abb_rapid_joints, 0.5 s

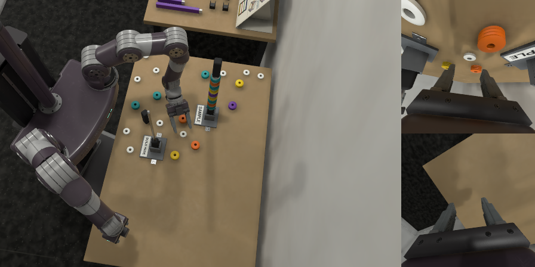R joints 21 26 22 109 0 23 -21, 387 -313 163, 0 0 -100, 0 100 0, 60. L joints 31 59 17 116 -67 -49 -16, 404 213 55, 48 -52 -71, 74 68 0, 60. Torso joints 679. Base. Camera 682 -371 1568, -12 36 -93, 92 40 4
T_ROB_R: MoveAbsJ [20.9,26.5,21.9,109.0,-0.1,22.7,-20.8], vmax, fine, tool0;
T_ROB_R: g_MoveTo 60.0;
T_ROB_L: MoveAbsJ [30.7,59.5,17.3,115.7,-66.9,-48.8,-16.2], vmax, fine, tool0;
T_ROB_L: g_MoveTo 59.5;
Set_torso [678.7];
Set_base [0.0,0.0,0.0];

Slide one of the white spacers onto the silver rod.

T_ROB_L: MoveAbsJ [29.9,60.1,17.5,115.1,-66.1,-48.9,-16.4], vmax, fine, tool0;
Set_base [-0.1,0.0,0.0];
